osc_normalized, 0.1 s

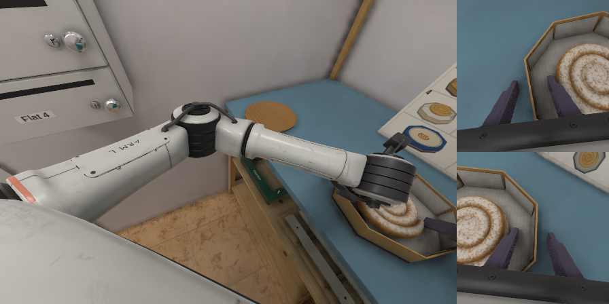R 438 -397 26, 59 -18 -78, -29 -96 0, 56. L 504 -175 24, 60 -18 -78, -29 -96 0, 56. Base. Camera 143 29 433, 63 24 -74, 36 -93 0

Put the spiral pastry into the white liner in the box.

[-0.003, -0.006, 0.000, 0.000, 0.000, 0.000, 0.12, 0.003, 0.007, -0.001, 0.000, 0.000, 0.000, 0.12, 0.000, 0.000, 0.000]
